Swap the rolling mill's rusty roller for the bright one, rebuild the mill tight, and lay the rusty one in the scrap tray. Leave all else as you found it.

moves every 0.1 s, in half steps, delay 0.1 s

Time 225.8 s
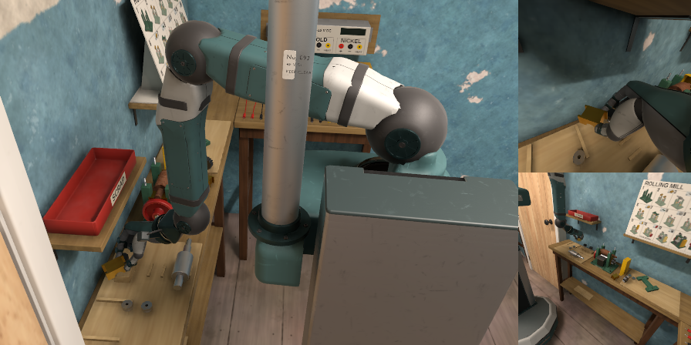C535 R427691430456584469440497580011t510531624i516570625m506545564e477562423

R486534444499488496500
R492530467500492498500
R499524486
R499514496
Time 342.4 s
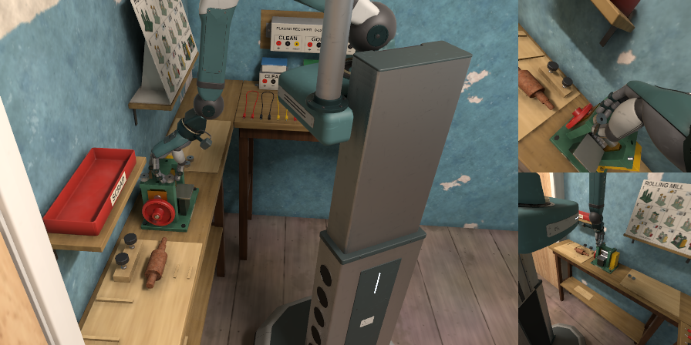C535 R444675496500600500400500490023t515527624i524564626m507566625e492537505

Rt500497500i500507499m500505500
Ri500501500m500501500
hold
hold
R501482512500502502500t500498500i500501500m500502500
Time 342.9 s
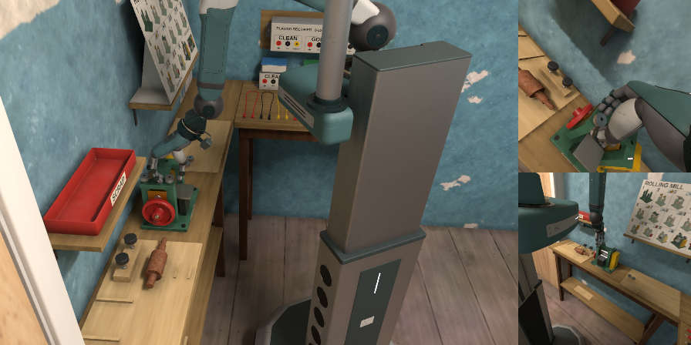C535 R444675496500600500400500490035t515522624i524572625m507572625e492537505

R503466528499506504500i500502500
R507478560500514510500m500501500
R510500592500518516500
R512514606502522518500
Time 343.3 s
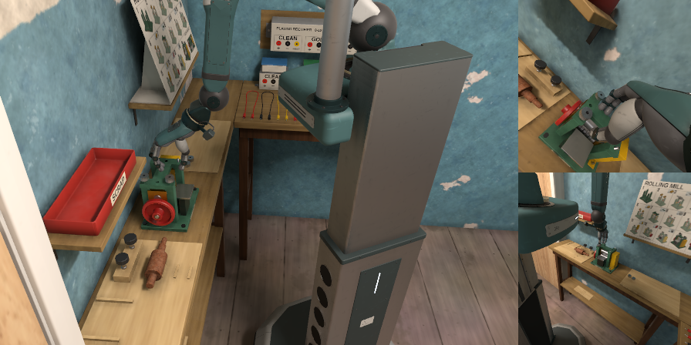C535 R445671506494600500400494497038t515521624i524573625m507573625e494533509

R510516607504522516500
R511522602504522509500
R509526597503520503500
R506528583502518500500
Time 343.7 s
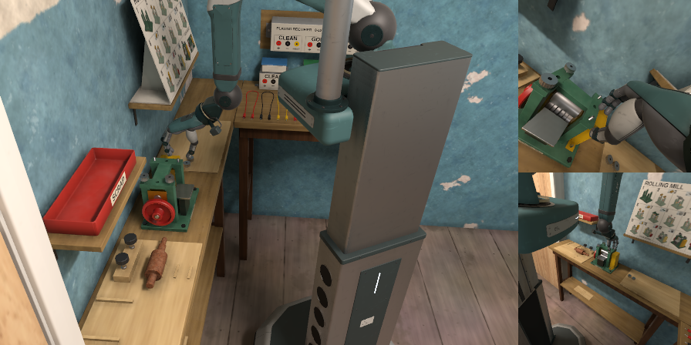C535 R447675528485599504402485514038t515520624i524573625m507573625e491539522

R505530571501514498500
R503536571503514495500
R501544580500514492500
R499554587500516490500
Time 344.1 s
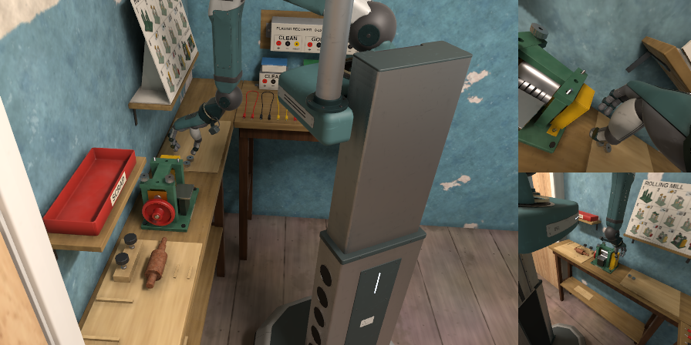C535 R448683544488599507404487525038t515520624i524573625m507573625e491545533

R495560590500516490500
R493564590500516490500
R493562586498514492500
R493558578498512492500
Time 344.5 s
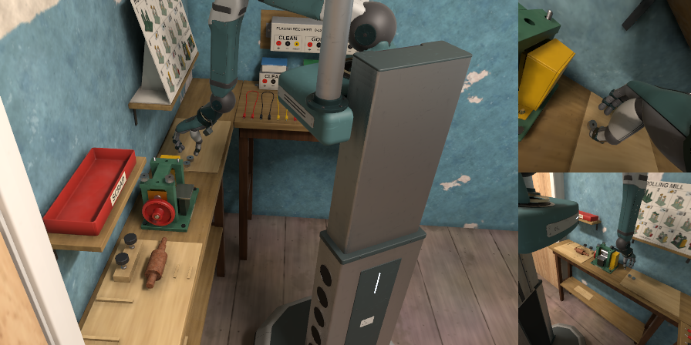C535 R447697563497600506407495536038t515520624i524573625m507573625e491557545

R495552569498510492500
R496538550499508496500
R499522529
R501508512
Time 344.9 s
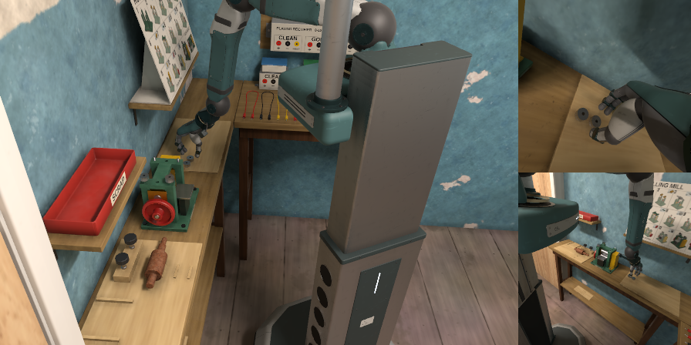C535 R446707575502600504410500543038t515520624i524573625m507573625e492568553

R501500504500500500500
hold
hold
hold
R498512500
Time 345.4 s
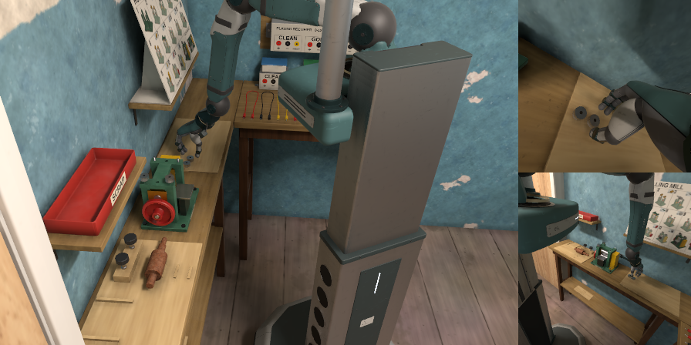C535 R446707576502600505410500543038t515520624i524573625m507573625e493570553

R496524501
R496524501
R498518500
R500510500
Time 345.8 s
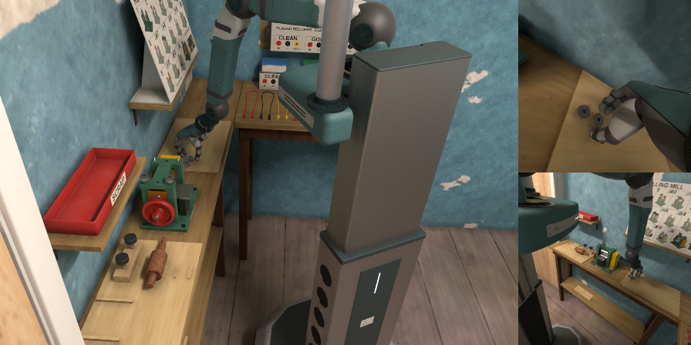C535 R445711577502600505410500543038t515520624i524573625m507573625e493574553

hold
hold
hold
Rt500505500i500495500m500495500
hold
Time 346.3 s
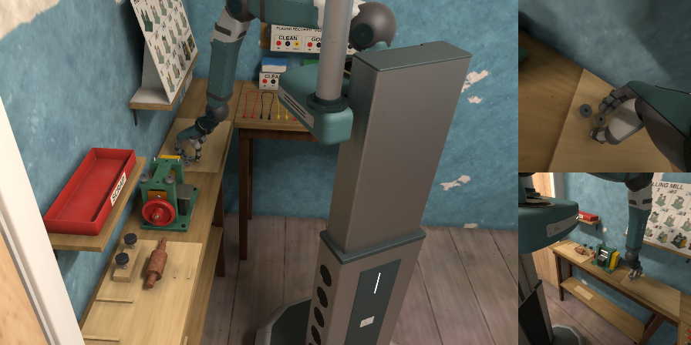C535 R445712577502600505410500543038t515520624i524573625m507573625e493575553

Rt500505500i500495500m500495500
Rt500504500i500495500m500495500
Rt500504500i500495500m500495500
Rt500504500i500494500m500495500
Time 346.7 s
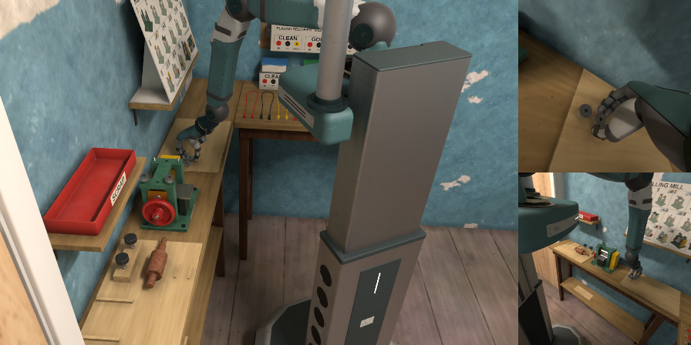C535 R445712577502600505410500543025t515526624i524567626m507566625e493575553

Rt500504500i500494500m500495500
Rt500499500i500494500m500495500
Rt500505499i500498499m500499499
Rt501513496i499496498m499497498
